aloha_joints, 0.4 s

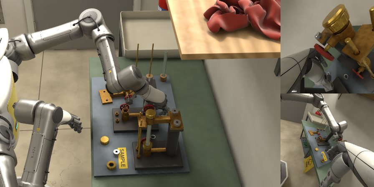R joints 44 89 14 131 -63 93 -153, 313 -260 298, 0 0 -100, 79 61 0, 104, tips 9 -10 133, 25 112 135, 7 113 135, -11 113 131. L joints 104 33 -88 98 67 -75 76, 692 -54 159, 3 17 -98, -97 24 1, 16, tips 16 -29 122, 17 -74 123, 7 -47 80, -11 -43 71. Torso joints 627. Base. Camera 385 -1308 1472, 14 72 -68, 99 -14 5
[1.819, 0.574, -1.537, 1.706, 1.177, -1.305, 1.319, 0.15, 0.016, -0.029, 0.122, 0.017, -0.074, 0.123, 0.007, -0.047, 0.080, -0.011, -0.043, 0.071, 0.765, 1.556, 0.250, 2.294, -1.100, 1.622, -2.666, 1.00, 0.009, -0.010, 0.133, 0.025, 0.112, 0.135, 0.007, 0.113, 0.135, -0.011, 0.113, 0.131, 0.627, 0.000, 0.000, 0.000]

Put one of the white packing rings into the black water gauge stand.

[1.708, 0.522, -1.618, 1.710, 1.021, -1.251, 1.428, 0.19, 0.016, -0.025, 0.122, 0.017, -0.077, 0.123, 0.007, -0.047, 0.080, -0.011, -0.043, 0.071, 0.767, 1.558, 0.249, 2.293, -1.098, 1.621, -2.666, 1.00, 0.009, -0.010, 0.133, 0.025, 0.112, 0.135, 0.007, 0.113, 0.135, -0.011, 0.113, 0.131, 0.626, 0.000, 0.000, 0.000]
